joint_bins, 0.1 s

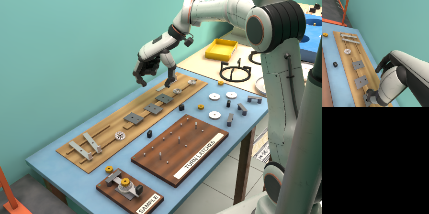R joints 5 20 88 19 72 -103, 667 77 116, 1 0 -100, 48 88 1, 41, tips 22 23 173, 21 108 171, 9 62 105, -14 57 94, -30 55 85. Torso joints 359. Base. Camera -288 490 736, 75 -34 -57, -44 -90 -4

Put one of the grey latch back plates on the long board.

127 130 126 126 133 119 61 128 128 128 127 130 132 128 128 128 128 128 128 128 128 128 128 128 128 128
